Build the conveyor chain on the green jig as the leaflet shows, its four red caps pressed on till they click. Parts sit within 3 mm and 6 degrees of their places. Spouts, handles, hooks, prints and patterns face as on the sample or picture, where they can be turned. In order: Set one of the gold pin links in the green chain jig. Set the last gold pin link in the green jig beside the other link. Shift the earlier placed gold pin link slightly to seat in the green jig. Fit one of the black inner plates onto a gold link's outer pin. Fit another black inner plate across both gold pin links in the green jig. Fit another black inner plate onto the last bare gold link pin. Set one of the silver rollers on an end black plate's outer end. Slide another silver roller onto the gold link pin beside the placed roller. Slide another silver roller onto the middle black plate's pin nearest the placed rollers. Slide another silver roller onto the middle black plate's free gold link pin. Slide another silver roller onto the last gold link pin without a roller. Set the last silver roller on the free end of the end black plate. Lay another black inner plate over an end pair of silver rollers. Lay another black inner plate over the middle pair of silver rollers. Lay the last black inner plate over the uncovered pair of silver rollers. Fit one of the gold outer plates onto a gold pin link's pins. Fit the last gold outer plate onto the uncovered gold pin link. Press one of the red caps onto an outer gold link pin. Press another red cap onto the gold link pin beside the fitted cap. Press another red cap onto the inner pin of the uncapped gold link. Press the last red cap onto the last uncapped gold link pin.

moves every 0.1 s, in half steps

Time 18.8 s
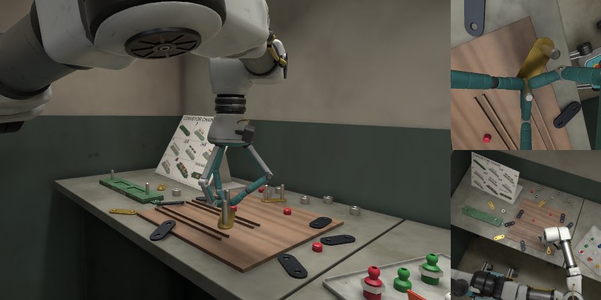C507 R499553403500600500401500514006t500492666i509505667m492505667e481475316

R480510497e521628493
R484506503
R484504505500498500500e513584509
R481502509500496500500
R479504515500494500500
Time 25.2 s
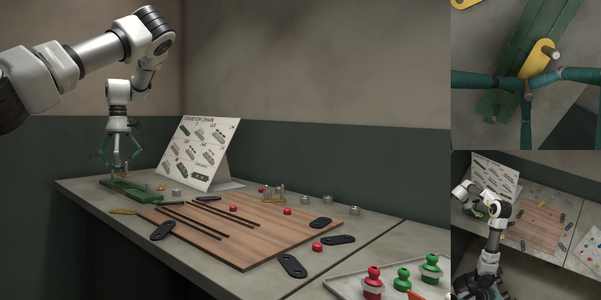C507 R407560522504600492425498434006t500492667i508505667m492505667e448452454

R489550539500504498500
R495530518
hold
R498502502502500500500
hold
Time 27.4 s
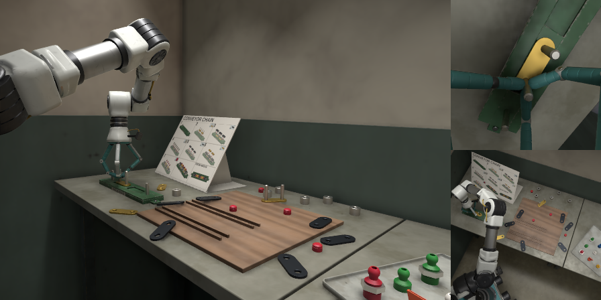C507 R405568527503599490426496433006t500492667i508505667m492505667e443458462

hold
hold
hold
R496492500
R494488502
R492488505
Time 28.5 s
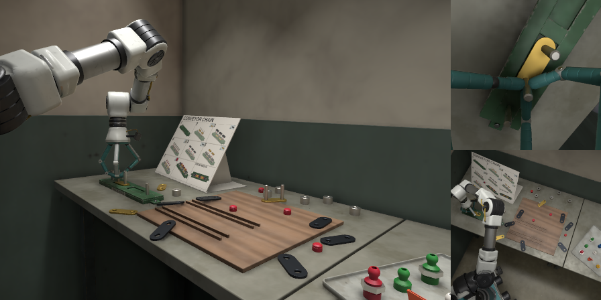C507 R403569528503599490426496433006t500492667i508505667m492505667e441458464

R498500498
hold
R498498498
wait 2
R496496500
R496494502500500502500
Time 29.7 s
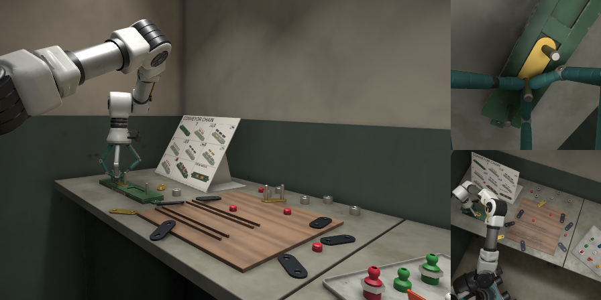C507 R403569529500600495426496433006t500492667i508505667m492505667e444459462

hold
hold
R498498498t500503498i494497496m505497497
Rt500501499i498499499m502499499
Rt500499500i501500500m499500500
Rt500499500i501501500m499501500
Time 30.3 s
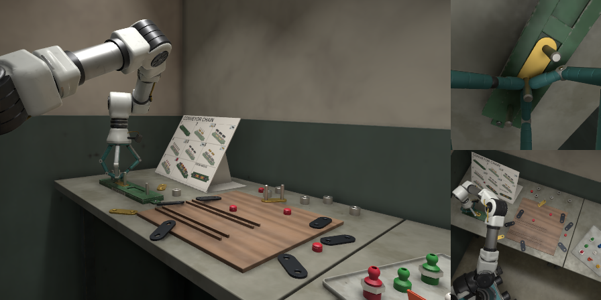C507 R403569529499600495425496433007t500492667i509506667m492505667e444459462

Rt500498500i501501500m498501500
R498494498t500498500i502501500m498501500
R498474498t500494500i505502500m495503500
R502450496500498500500t500493500
R527430486502492500500
R560424476502486500500e552490448
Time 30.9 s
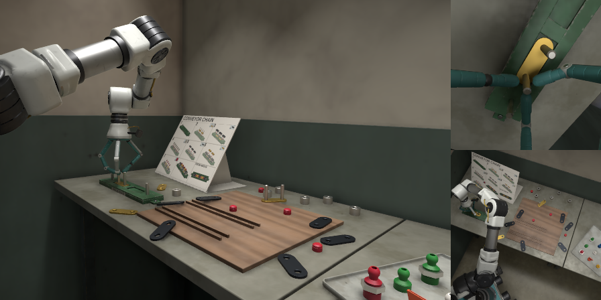C507 R403565529499600495426496433021t500484667i514509668m486509667e445456459

R595436463502478502500
R620452454500472502500
R632468449500468500500
R636476450500468500500
R636484448500468500500
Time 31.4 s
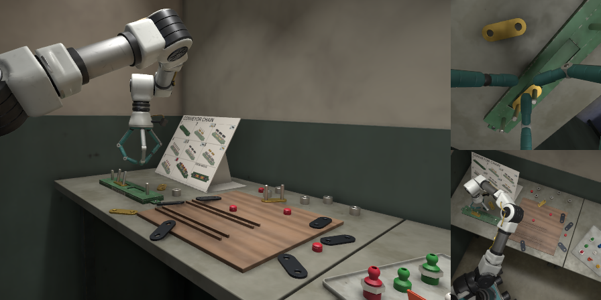C507 R425554522499600496438496421022t500482667i515509668m485509667e461458443

R638486448502468500500e574550417
R638488448502466500500
R638490448502466498500
R638492448500466498500
R638492448500468498500
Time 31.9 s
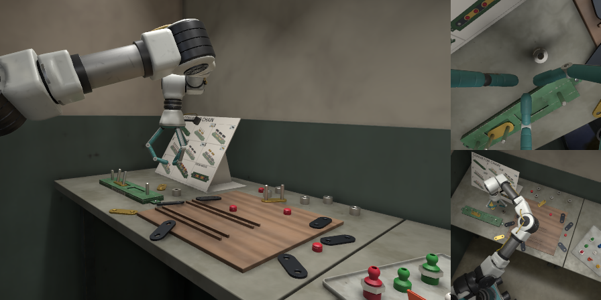C507 R453552511499600498459497409022t500482667i515509668m485509667e475468425

R638494448500468498500
R638496448500468498500
R638498448500466498500e530576446
R638500446500466498500e525578456
R636500446500466498500e519574461
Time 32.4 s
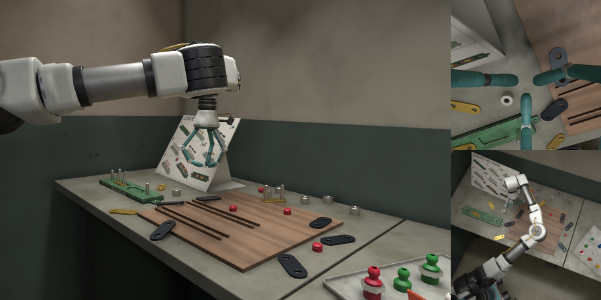C507 R485551500499600498483498401022t500482667i515509668m485509667e483482412

R638502446500466498500
R636504446500466498500
R636508446500468498500
R634514447500468498500
R628518449502470498500
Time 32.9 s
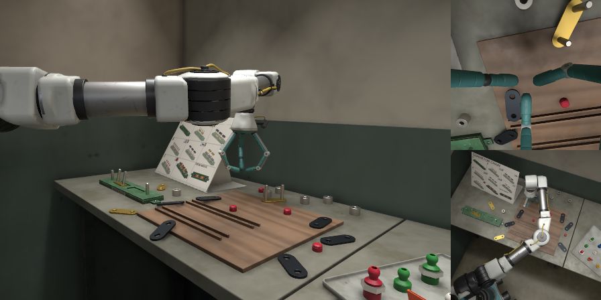C507 R514553490499600499506499400022t500482667i515509668m485509667e485494407

R603524457500474498500
R573526467500480498500
R540518477
hold
hold
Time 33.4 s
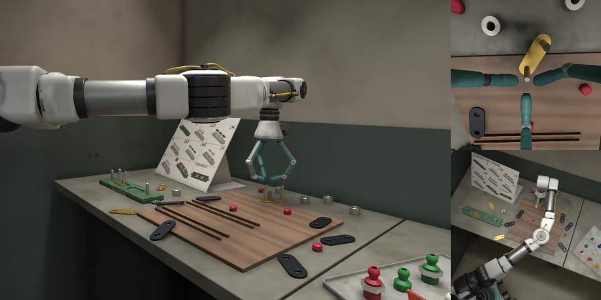C507 R530558485499600499519499402022t500482667i515509668m485509667e485492407

R496496494502500498500
hold
R494496494
hold
hold
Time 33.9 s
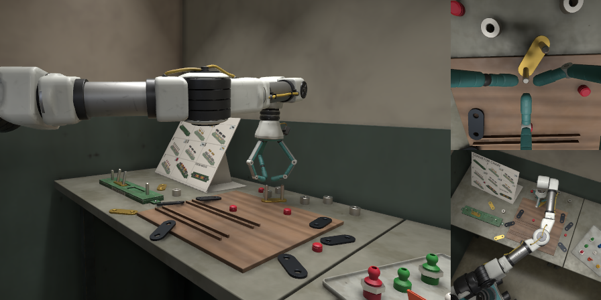C507 R530558485500600500519500402022t500482667i515509668m485509667e485493407

R493512491
R493526491
R493544491
R493552491
R493546491
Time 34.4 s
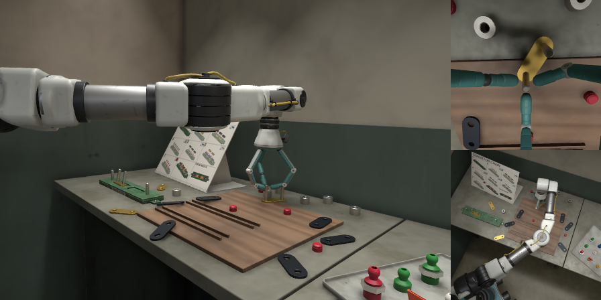C507 R530564485500600500519500402022t500482667i515509668m485509667e485496406

R493536491
R493520491
hold
hold
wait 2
Rt500504500i496497500m504497500
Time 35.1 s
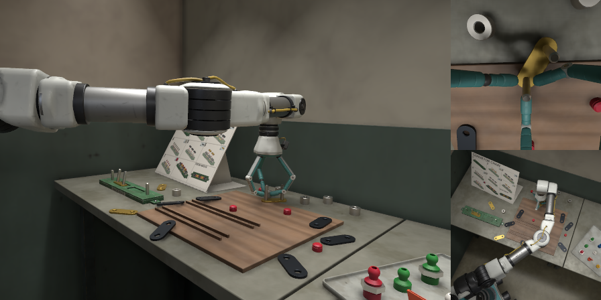C507 R530569485500600500519500402022t500482667i515509668m485509667e485499406

hold
Rt500504500i496497500m504497500
Rt500504500i496498500m504498500
Rt500504500i496498500m504498500
Rt500504500i495498500m504498500
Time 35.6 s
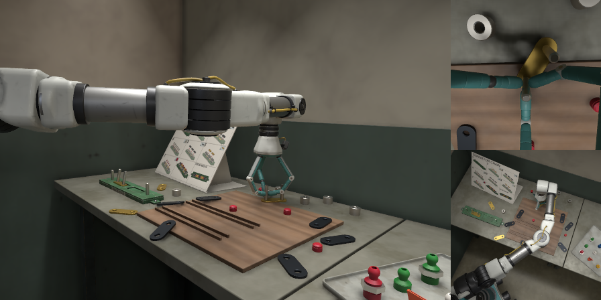C507 R530569485500600500519500402009t500489667i509505668m490505668e485499406

Rt500504501i500501500m500501500
Rt500501499i497499498m503499498
Rt500503497i494497496m506496496
Rt500504495i491494494m509494494
Ri492495495m508495495
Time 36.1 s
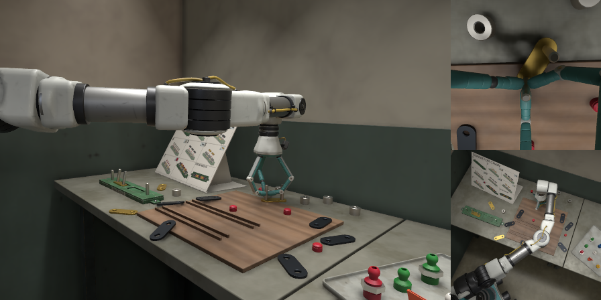C507 R530569485500600500519500402006t500491666i508504667m492504667e485499406

Rt500505497
R491488491i493497496m507497496
R486472493500502500500
R464458499500508500500
R429452507500518500500
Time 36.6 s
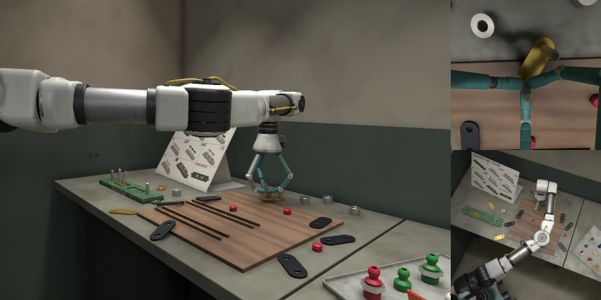C507 R528567485500600500518500402006t500491666i508504667m492504667e485499406

R393454514500526500500
R370462521500534500500
R358470524500536500500
R354476526500538500500
R352482527500538500500
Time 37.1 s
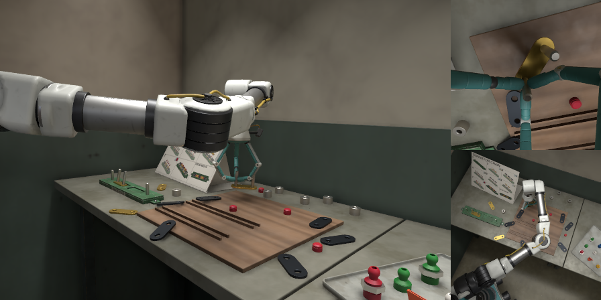C507 R504560491500600500496500400006t500491666i508504667m492504667e485506405

R352486527500540500500
R352488527500540502500
R354492528500540502500e494392524
R354494528502540502500
R352498529502540502500
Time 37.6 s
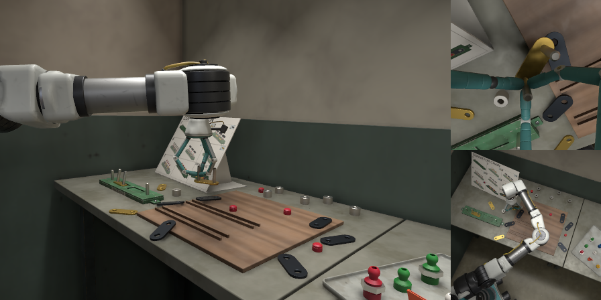C507 R475558497502600499469500405006t500491666i508504667m492504667e484488408

R349500531502540504500
R349502531502540504500
R351504533502540504500
R351506533502540502500
R353512532500540502500e446438588
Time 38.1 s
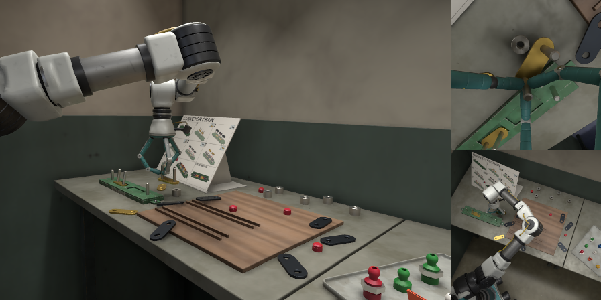C507 R445559504501600499444500417006t500491666i508504667m492505667e476468423

R357516532502538502500t500504499i492496495m508497496e441450590
R376524527502532502500e444464582
R406528519502524502500e455480565
R439526512500516502500e473496544
hold
